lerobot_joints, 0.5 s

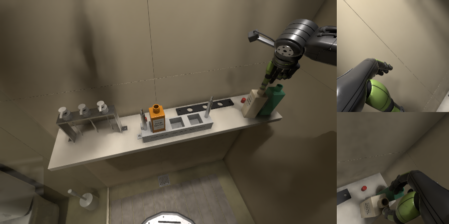R joints 114 51 -115 94 67 -81 87, 567 -350 182, 0 -1 -100, 73 -69 0, 39, tips 15 20 125, 24 74 126, 7 74 125, -10 40 66, -22 39 60. L joints 144 21 -68 60 87 -107 34, 422 123 653, 25 -4 -97, -95 16 -25, 96, tips 15 12 123, 21 -106 124, 4 -106 125, -13 -107 122, -28 -104 102. Torso joints 441. Base. Head 2 49. Camera 101 1 531, 66 2 -75, 4 -100 0
{"right_j1.pos": 114.4, "right_j2.pos": 51.0, "right_j3.pos": -114.7, "right_j4.pos": 93.8, "right_j5.pos": 67.3, "right_j6.pos": -80.6, "right_j7.pos": 87.4, "right_grip.pos": 41, "right_thumb_x.pos": 15.0, "right_thumb_y.pos": 19.7, "right_thumb_z.pos": 124.5, "right_index_x.pos": 23.7, "right_index_y.pos": 73.9, "right_index_z.pos": 125.5, "right_middle_x.pos": 6.6, "right_middle_y.pos": 73.6, "right_middle_z.pos": 125.3, "right_ring_x.pos": -10.1, "right_ring_y.pos": 40.3, "right_ring_z.pos": 66.1, "right_little_x.pos": -21.6, "right_little_y.pos": 38.8, "right_little_z.pos": 59.7, "left_j1.pos": 144.1, "left_j2.pos": 21.1, "left_j3.pos": -67.8, "left_j4.pos": 60.1, "left_j5.pos": 86.8, "left_j6.pos": -106.7, "left_j7.pos": 33.7, "left_grip.pos": 100, "left_thumb_x.pos": 15.1, "left_thumb_y.pos": 12.0, "left_thumb_z.pos": 123.1, "left_index_x.pos": 21.1, "left_index_y.pos": -105.7, "left_index_z.pos": 124.2, "left_middle_x.pos": 4.0, "left_middle_y.pos": -106.2, "left_middle_z.pos": 125.3, "left_ring_x.pos": -12.5, "left_ring_y.pos": -106.9, "left_ring_z.pos": 121.6, "left_little_x.pos": -28.1, "left_little_y.pos": -104.4, "left_little_z.pos": 102.2, "t1.pos": 440.8, "forward.pos": 0.0, "left.pos": 0.0, "turn_left.pos": 0.0, "pan.pos": 2.1, "tilt.pos": 48.7}

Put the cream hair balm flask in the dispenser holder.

{"right_j1.pos": 114.2, "right_j2.pos": 50.5, "right_j3.pos": -114.5, "right_j4.pos": 93.6, "right_j5.pos": 67.3, "right_j6.pos": -80.8, "right_j7.pos": 87.6, "right_grip.pos": 41, "right_thumb_x.pos": 14.9, "right_thumb_y.pos": 19.8, "right_thumb_z.pos": 123.9, "right_index_x.pos": 23.7, "right_index_y.pos": 74.0, "right_index_z.pos": 125.5, "right_middle_x.pos": 6.5, "right_middle_y.pos": 73.6, "right_middle_z.pos": 125.2, "right_ring_x.pos": -10.2, "right_ring_y.pos": 40.4, "right_ring_z.pos": 65.9, "right_little_x.pos": -21.4, "right_little_y.pos": 38.7, "right_little_z.pos": 59.7, "left_j1.pos": 144.1, "left_j2.pos": 21.1, "left_j3.pos": -67.8, "left_j4.pos": 60.1, "left_j5.pos": 86.8, "left_j6.pos": -106.7, "left_j7.pos": 33.7, "left_grip.pos": 100, "left_thumb_x.pos": 15.0, "left_thumb_y.pos": 12.0, "left_thumb_z.pos": 123.1, "left_index_x.pos": 21.1, "left_index_y.pos": -105.6, "left_index_z.pos": 124.2, "left_middle_x.pos": 4.0, "left_middle_y.pos": -106.2, "left_middle_z.pos": 125.3, "left_ring_x.pos": -12.6, "left_ring_y.pos": -106.9, "left_ring_z.pos": 121.5, "left_little_x.pos": -28.2, "left_little_y.pos": -104.4, "left_little_z.pos": 102.2, "t1.pos": 440.8, "forward.pos": 0.0, "left.pos": -0.2, "turn_left.pos": 0.0, "pan.pos": 2.1, "tilt.pos": 48.7}
